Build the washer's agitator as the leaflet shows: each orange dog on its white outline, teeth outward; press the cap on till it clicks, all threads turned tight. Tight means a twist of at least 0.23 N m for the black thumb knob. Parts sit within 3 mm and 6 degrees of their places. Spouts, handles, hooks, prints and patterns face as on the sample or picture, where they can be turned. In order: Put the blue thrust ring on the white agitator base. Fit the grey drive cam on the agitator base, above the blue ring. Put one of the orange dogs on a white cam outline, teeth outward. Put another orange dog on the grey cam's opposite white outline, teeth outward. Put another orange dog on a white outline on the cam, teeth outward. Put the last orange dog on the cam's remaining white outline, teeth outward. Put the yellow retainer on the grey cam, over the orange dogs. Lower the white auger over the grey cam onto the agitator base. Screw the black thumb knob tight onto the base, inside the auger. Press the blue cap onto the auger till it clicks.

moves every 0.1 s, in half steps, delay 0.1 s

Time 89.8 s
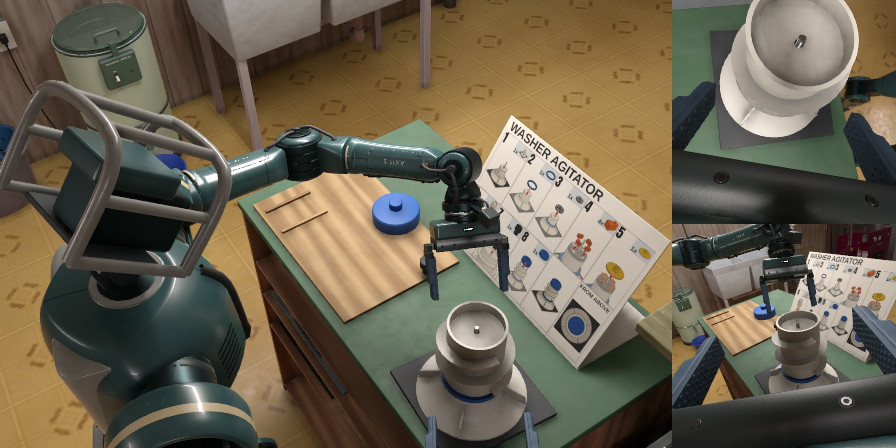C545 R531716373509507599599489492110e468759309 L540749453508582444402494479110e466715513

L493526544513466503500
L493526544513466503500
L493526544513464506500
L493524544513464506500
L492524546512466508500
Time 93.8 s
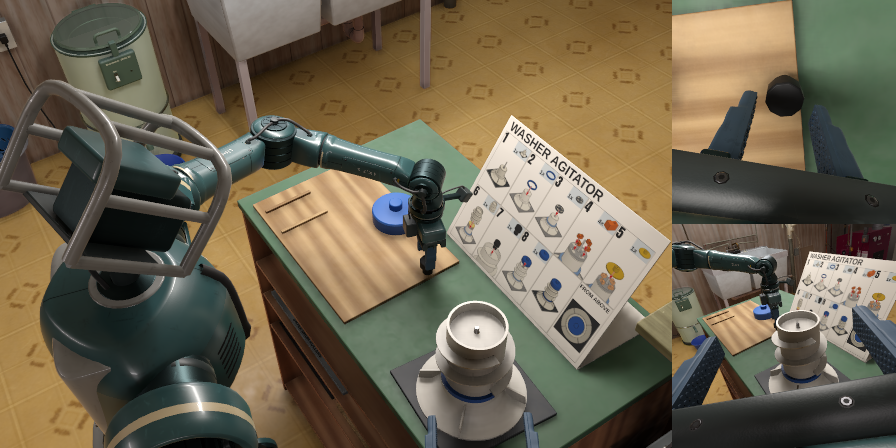C545 R531716373509507599599489492110e468759310 L527787507500600500520500402046e455719524

L503524500
L503522500
L501518501
L501512501
hold
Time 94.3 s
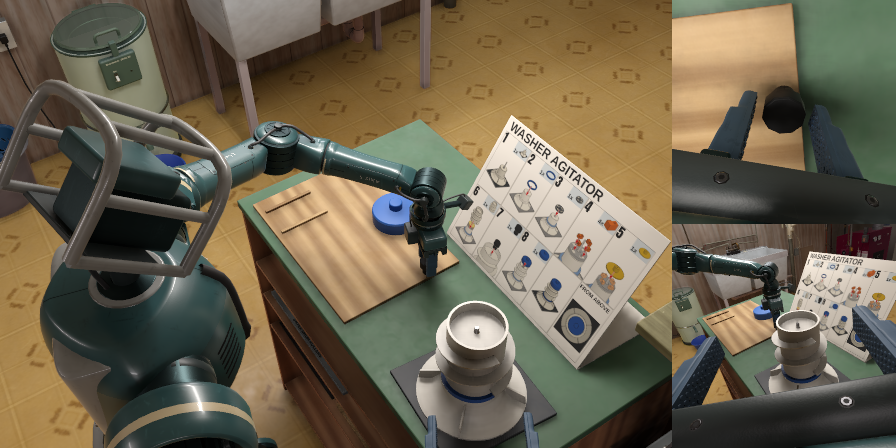C545 R531716373509507599599489492110e468759310 L528792507500600500520500402046e456721523

hold
hold
L500498500500500500482
hold
L500500500
hold
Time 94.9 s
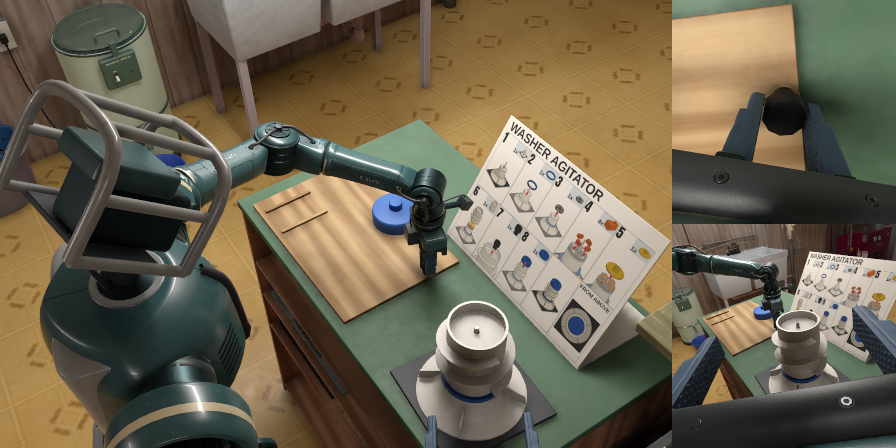C545 R531716373509507599599489492110e468759310 L528792507500600500520500402033e456721523

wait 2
L500494500
L500484500
L500468497500498500500
L501450490500494500500
L504442480500486500500
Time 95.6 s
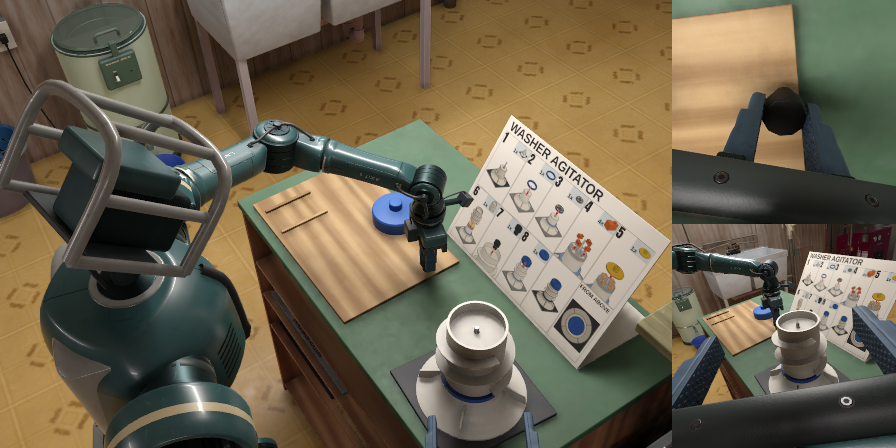C545 R531716373509507599599489492110e468759310 L528787507500600500521500402033e455718524

L508446464500474500500
L508454454500466500500
L508456448501462501500
L508456448500462500500
L510456450500462500500
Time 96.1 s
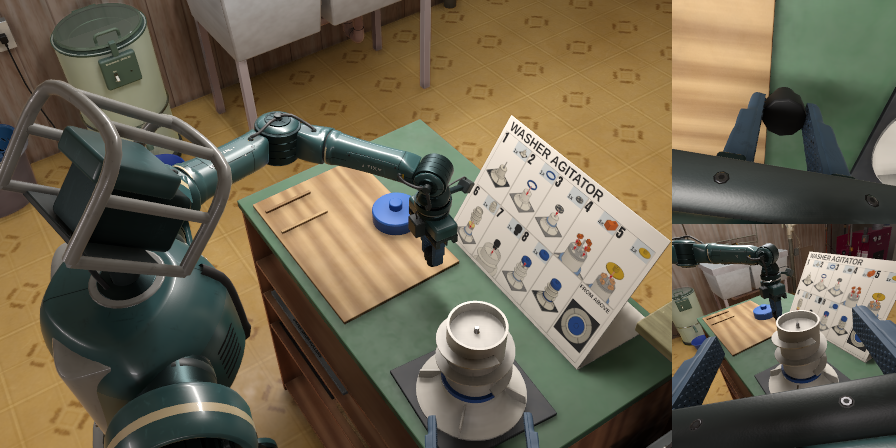C545 R531716373509507599599489492110e468759310 L530774496500600501547500412033e459713521

L510458450499462501500
L510456450500462500500
L510458450500462500500
L509456447500462500500e524478476
L510456450500462500500e525472474
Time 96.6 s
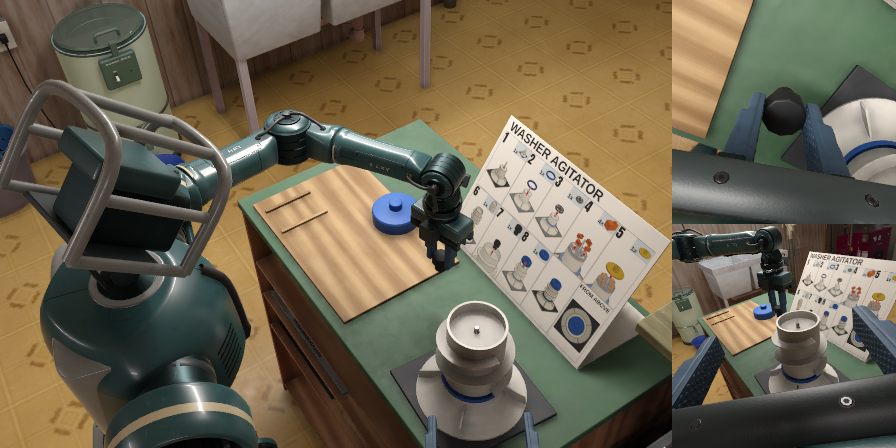C545 R531716373509507599599489492110e468759310 L532762482500600500575500434033e466709515

L510456450500462500500e524478473
L510458450497462500500e521484473
L510456450499462499500
L510456450500462500500
L508458448500462500500
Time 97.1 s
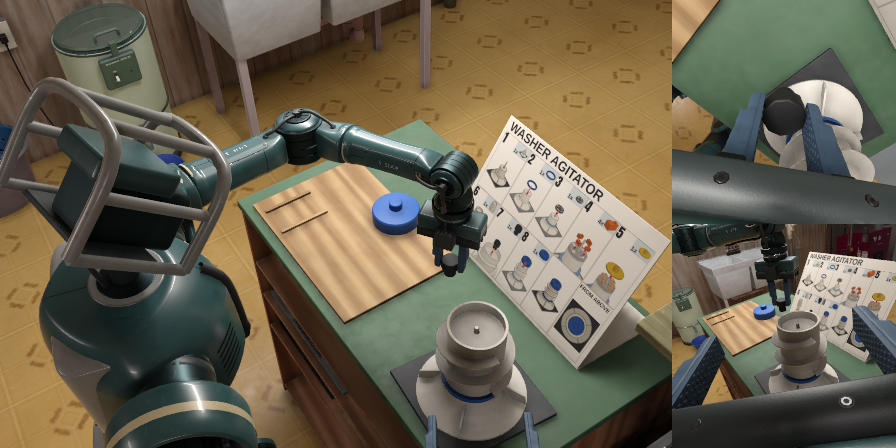C545 R531716373509507599599489492110e468758310 L535750469500600500593500464033e472703508

L508456448500462500500
L508456448500462500500
L510456450500462500500
L510458450500462500500
L510456450500462500500
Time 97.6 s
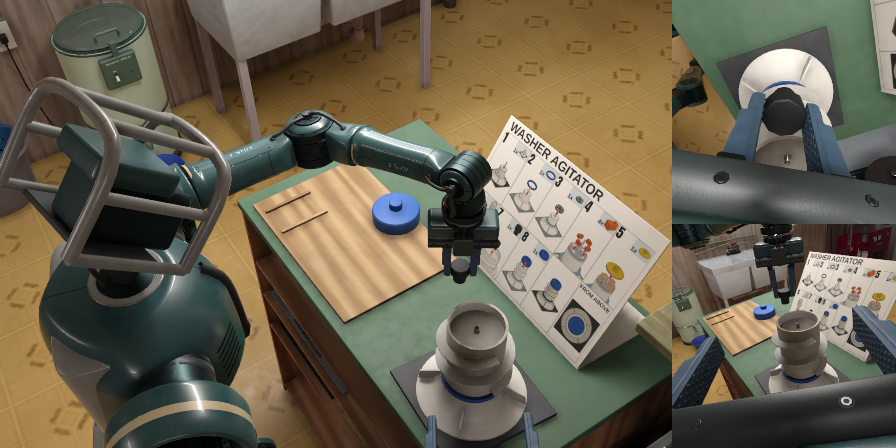C545 R531716373509507599599489492110e468758310 L537738455500600500600500499033e478697497

L510456450500462500500
L510458450500462500500
L508462448500464500500
L508476448499464499500
L508498451499464499500
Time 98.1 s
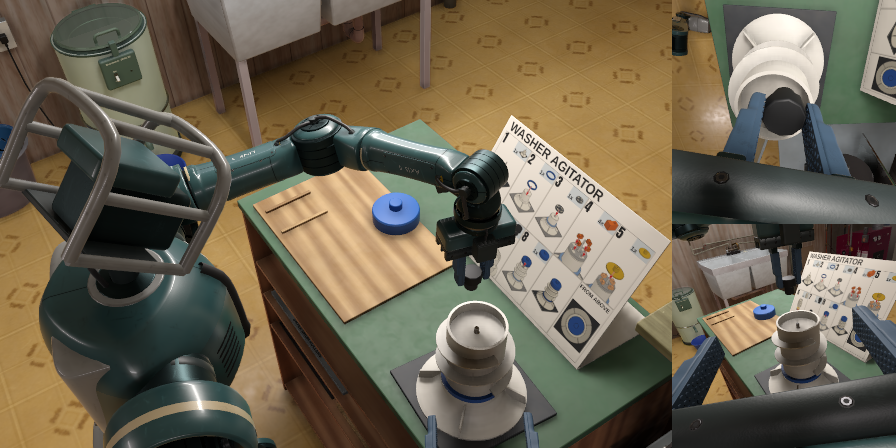C545 R531716373509507599599489492110e468758310 L539727441500600500594500533033e482691484

L508526461500470500500
L506554476500480500500
L504558490
L501544499
L500522500500500500500
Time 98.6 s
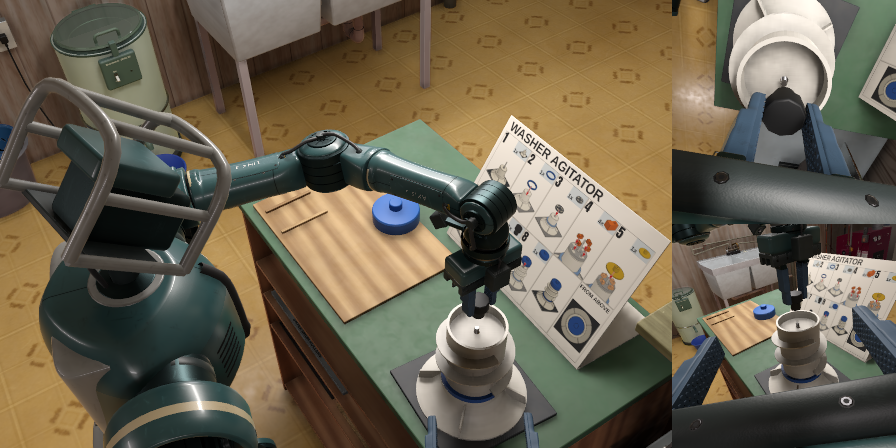C545 R531716373509507599599489492110e468758310 L541737434500600500586500551033e483696480

L499510499
hold
hold
hold
L500506500
L501512501500498500500
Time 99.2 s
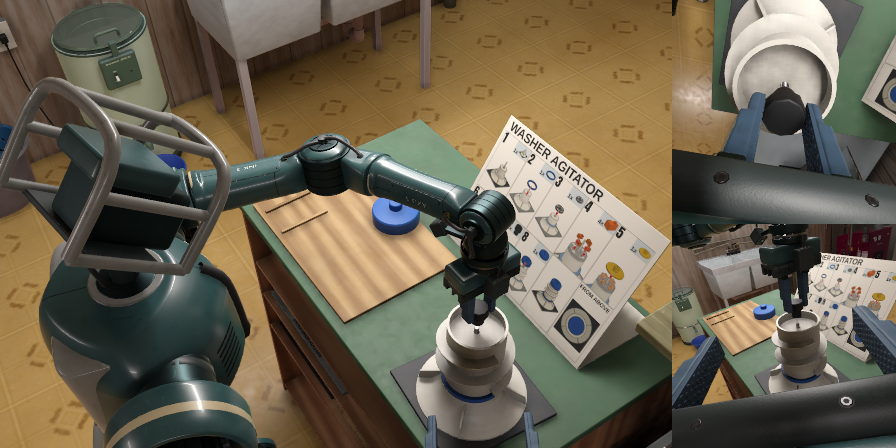C545 R531716373509507599599489492110e468758310 L541739434500600500586500551033e483697480

L501518501
L500520500
L500518500
L500516500
L500514500
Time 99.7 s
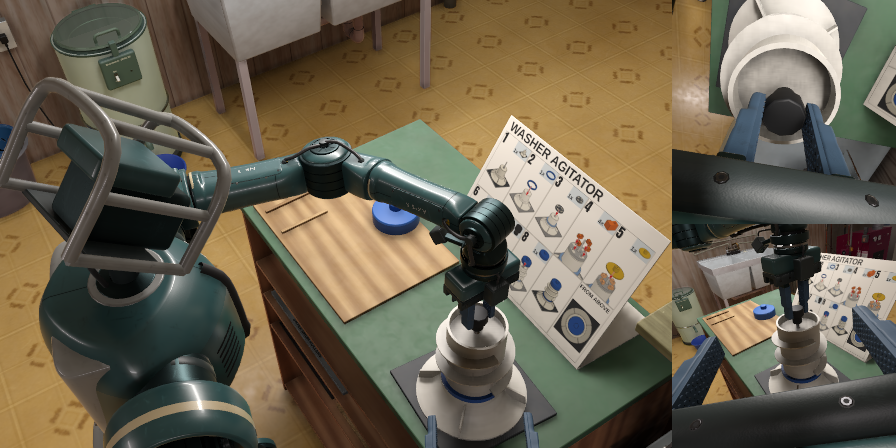C545 R531716373509507599599489492110e468758310 L541744434500600500586500552033e483699481

L500512500500506500500
L500508500500544500500
L500502500500586500500
L500504500500606500500
L499504501500610500500
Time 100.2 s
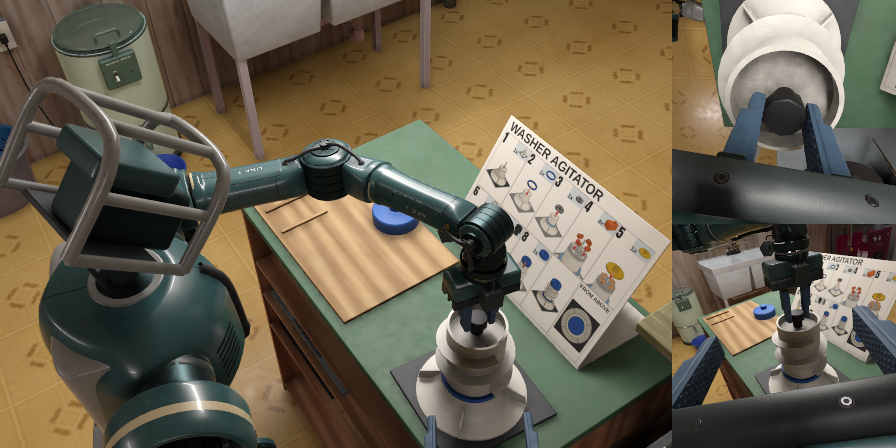C545 R531716373509507599599489492110e468758310 L541746434500600500599500512033e483700481

L500504503500612500500
L500504503500612500500
L501504501500610500500
L501504501500610500500
L500504503500610500500
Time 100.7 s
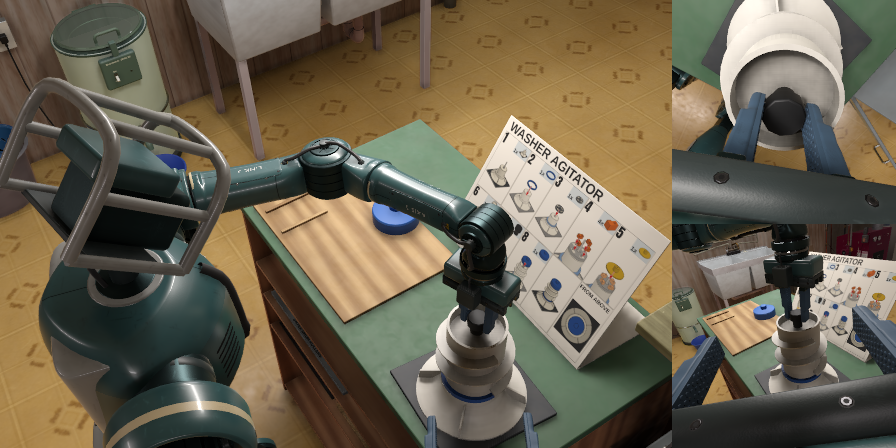C545 R531716373509507599599489492110e468758310 L541746434500600500562500422033e483699481

L500504503500610500500
L500504503500610500500
L501504501500610500500
L501504501500610500500
L501504501500612500500
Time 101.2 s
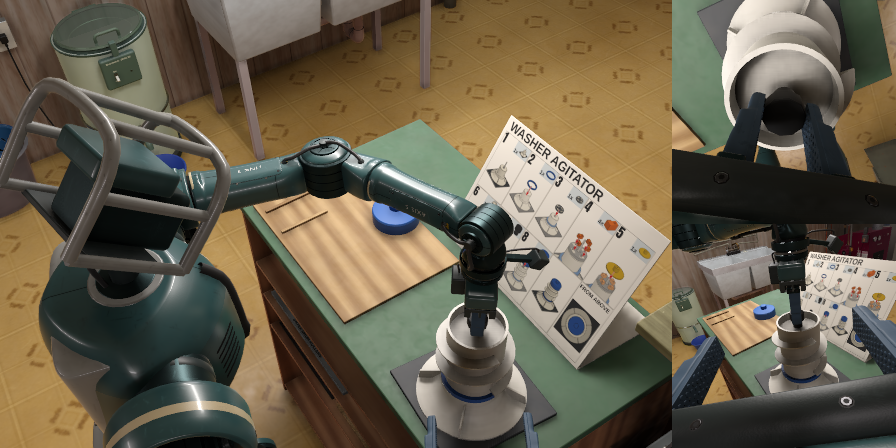C545 R531716373509507599599489492110e468758310 L541746434500600500466500406033e483699481

L501504501500612500500
L501504501500610500500
L501504501500610500500
L501504501500610500500
L501502501500610500500
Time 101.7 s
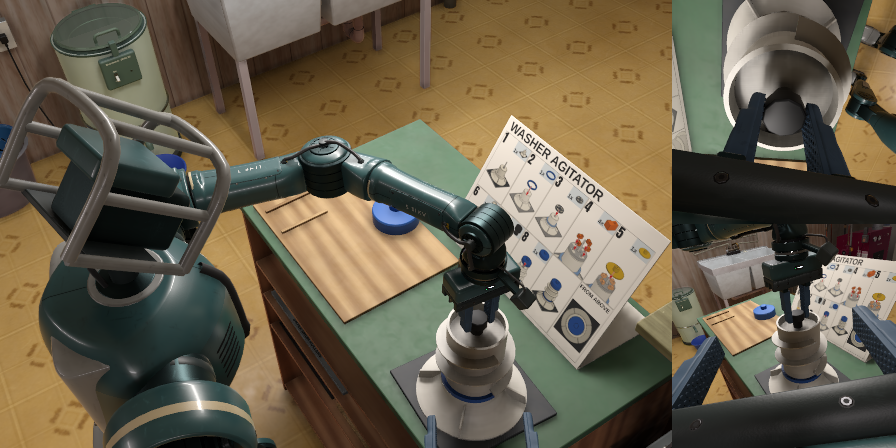C545 R531716373509507599599489492110e468758310 L541746434500600500402500480033e483698481

L501502501500610500500
L501502501500612500500
L501502501500610500500
L501502501500610500500
L500502500500610500500
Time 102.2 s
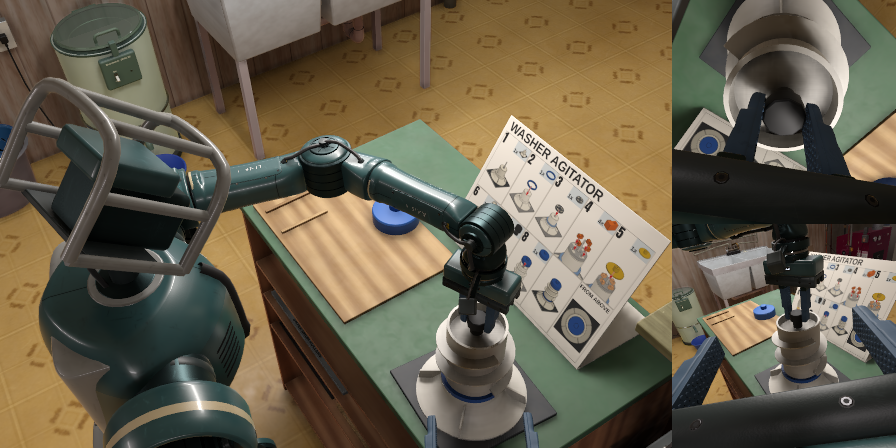C545 R531716373509507599599489492110e468758310 L541746434500600500432500573033e483698481

L500502500500610500500
L500502500500610500500
L500502500500610500500
L500502500500604500500
L500502500500566500500
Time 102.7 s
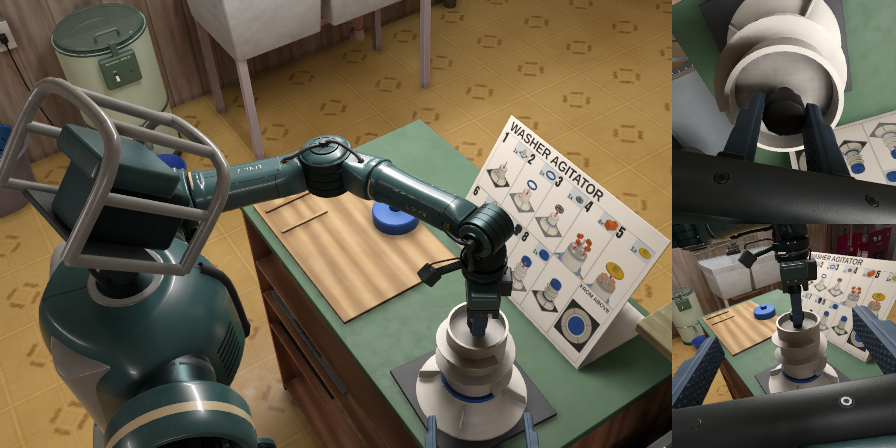C545 R531716373509507599599489492110e468758310 L541746434500600500526500596033e483698481

L500502500500524500500
hold
L500502500500500500500
L500502500500500500511
hold
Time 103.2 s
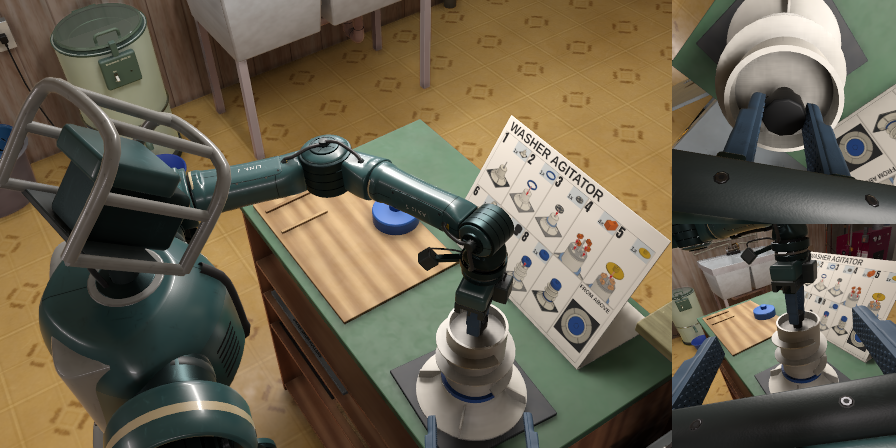C545 R531716373509507599599489492110e468758310 L541746434500600500545500589033e483698481

L500502500
hold
L500500500500492500500
L500500500500454500500
L500500500500414500500
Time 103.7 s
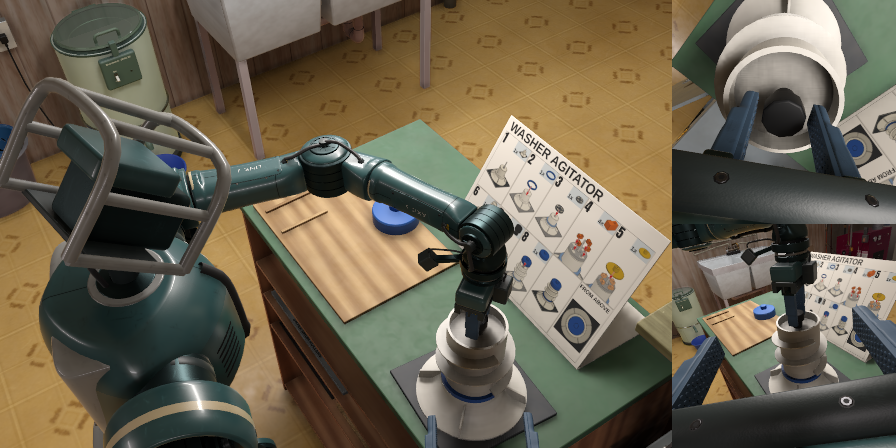C545 R531716373509507599599489492110e468758310 L541746434500600500540500592044e483698481

L500500500500394500500e499508501
L500498500500390500500
L500500500500390500500
L500500500500390500500
L500500500500390500500
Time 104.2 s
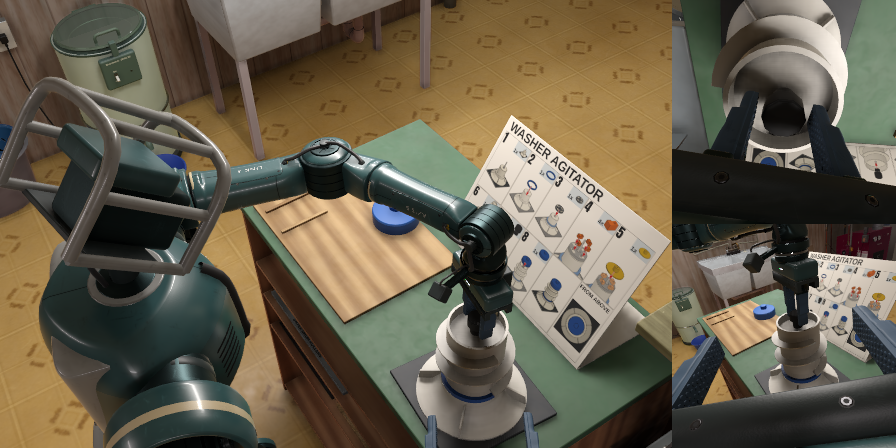C545 R531716373509507599599489492110e468758310 L541746434500600500446500584044e483699481

L500500500500390500500
L500498500500390500500
L500498500500390500500
L500500500500390500500
L500500500500388500500
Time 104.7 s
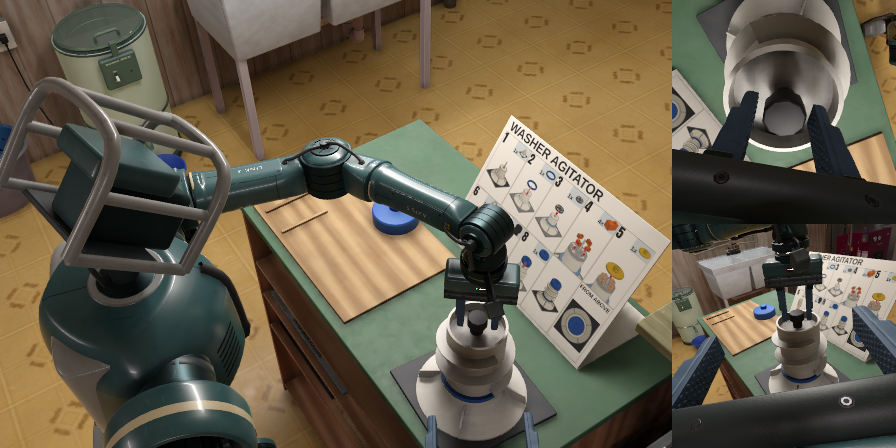C545 R531716373509507599599489492110e468758310 L541746434500600500400500498044e483699481

L500500500500388500500
L500500500501390499500
L500500500501390499500
L500500500500390500500
L500500500500390500500
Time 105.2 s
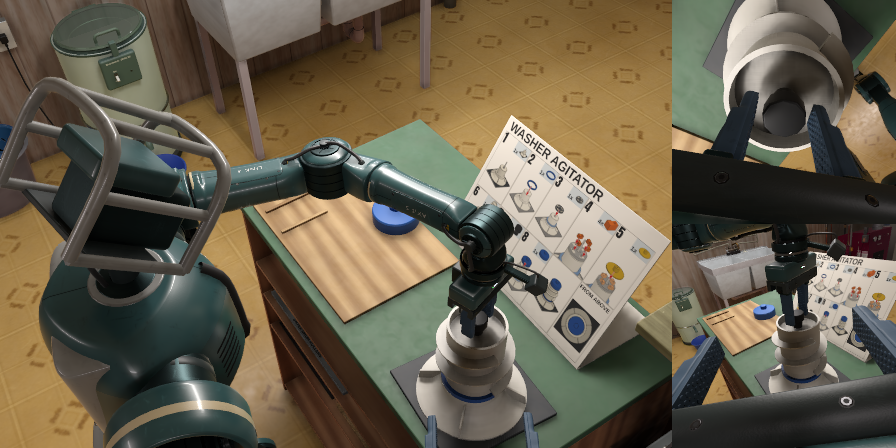C545 R531716373509507599599489492110e468758310 L541746434500600500450500413044e483699481

L500500500500390500500
L500500500500390500500
L500500500500390500500
L500500500500390500500
L500498500500390500500
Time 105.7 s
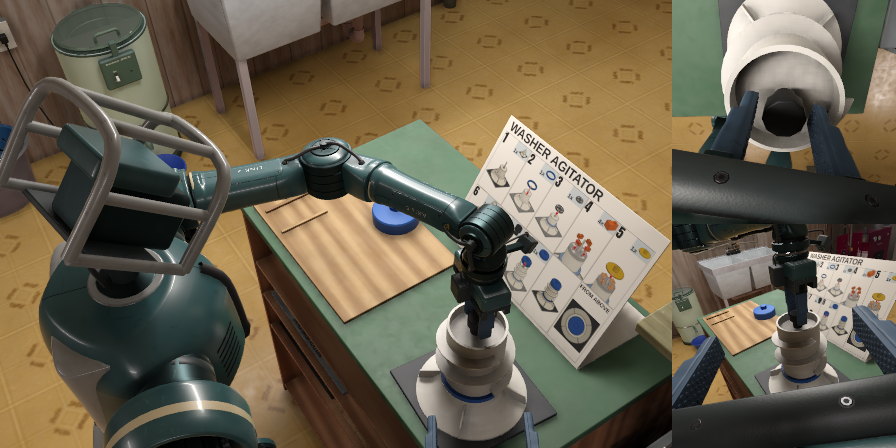C545 R531716373509507599599489492110e468758310 L541746434500600500548500412044e483699481

L500498500500390500500
L500500500500390500500
L500500500500390500500
L500500500500390500500
L500500500500390500500
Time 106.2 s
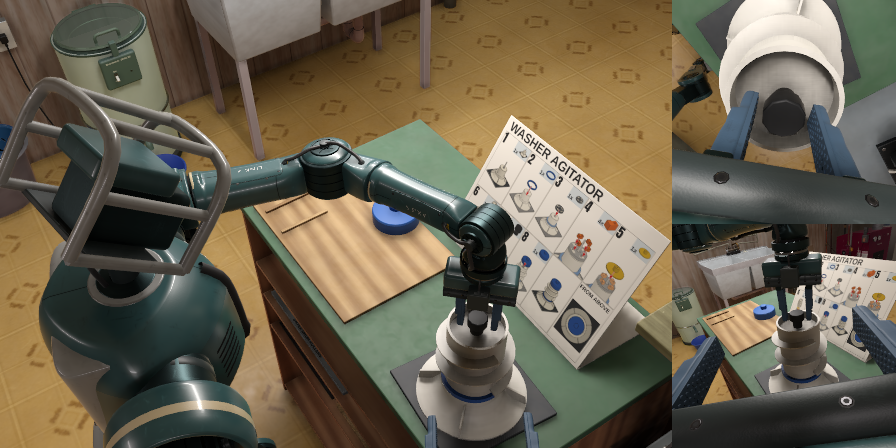C545 R531716373509507599599489492110e468758310 L541746434500600500600500494044e483699481

L500500500500398500500
L500500500500434500500
hold
hold
hold
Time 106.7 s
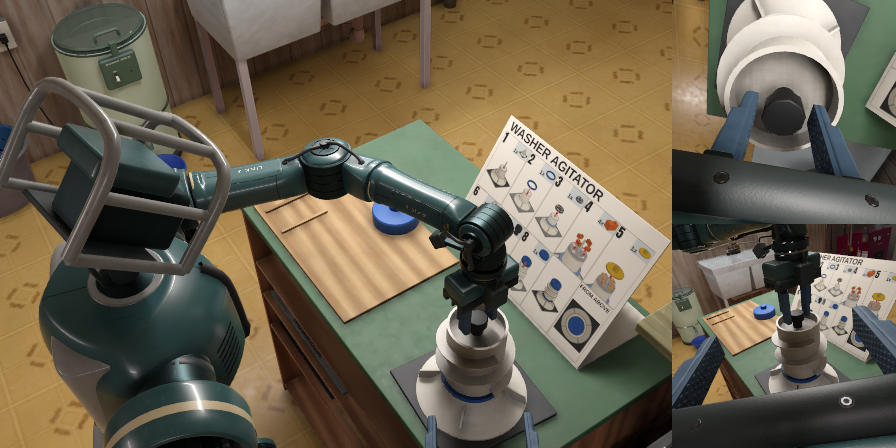C545 R531716373509507599599489492110e468758310 L541746434500600500586500552044e483699481

L500500500500500500485
hold
hold
hold
L500500500500524500500
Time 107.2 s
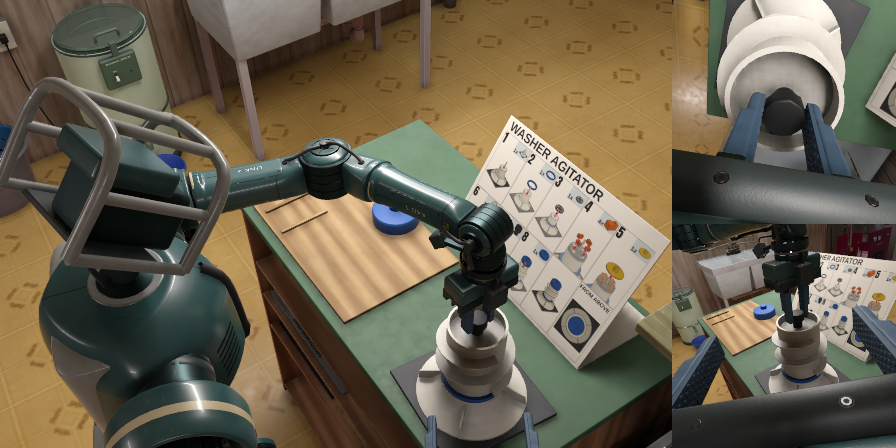C545 R531716373509507599599489492110e468758310 L541746434500600500586500552033e483699481

L500500500500568500500
L500500500500600500500
L500500500500608500500
L500500500500610500500
L500500500500610500500
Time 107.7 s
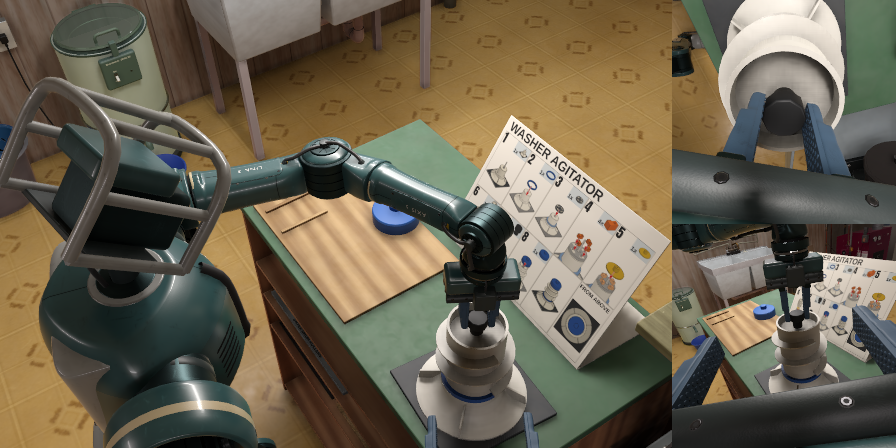C545 R531716373509507599599489492110e468758310 L541746434500600500598500481033e483699481

L500500500500610500500
L500500500500610500500
L500500500500612500500
L500500500500612500500
L500500500500610500500
